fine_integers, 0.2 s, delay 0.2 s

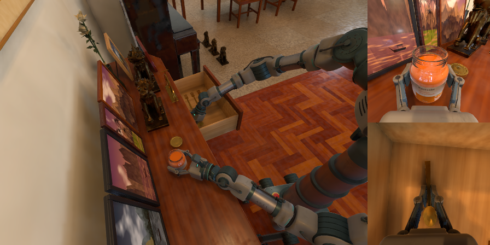R 553 -454 20, 44 15 -89, 34 -94 1, 8. L 654 -136 249, 83 -54 -14, -55 -84 1, 69. Base. Camera 573 193 897, 2 -62 -78, -98 13 -13
55342,-45448,2020,-29384,-5191,-7250,811,65351,-13632,24903,20335,-5951,17680,6947,0,0,0

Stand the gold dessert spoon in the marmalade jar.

54963,-45469,2080,-29263,-5563,-7216,16,65378,-13652,24910,20354,-5957,17666,6006,-4,1,1
